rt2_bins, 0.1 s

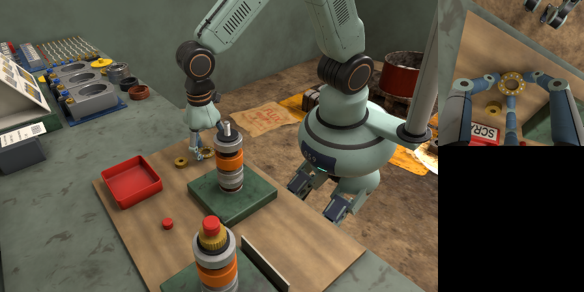R 427 -82 887, 1 0 -100, 2 100 0, 47, tips 0 -30 146, 28 16 146, -28 16 146. Base. Camera 734 474 1365, -43 -68 -60, -81 58 -7

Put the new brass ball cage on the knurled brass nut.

0 131 128 136 128 128 128 197 128 128 128 128 128 128 128 128 128 128 128 128
